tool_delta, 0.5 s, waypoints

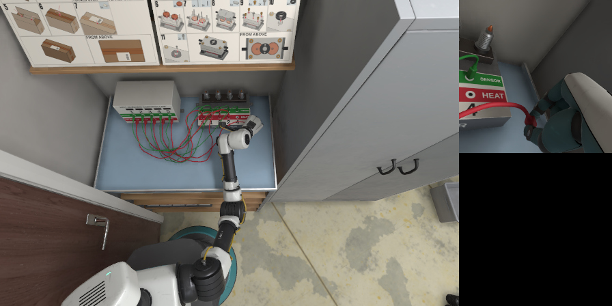R 85 1094 537, 7 97 24, 54 -24 80, 0, tips 15 38 124, 15 60 126, 7 45 62, -10 42 56, -22 42 51. Base. Camera 2094, -1 94 34, 100 1 0

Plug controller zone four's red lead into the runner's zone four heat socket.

R581523514510557540501t502517494i503481493m500500500r500501500l501499500 B500500500
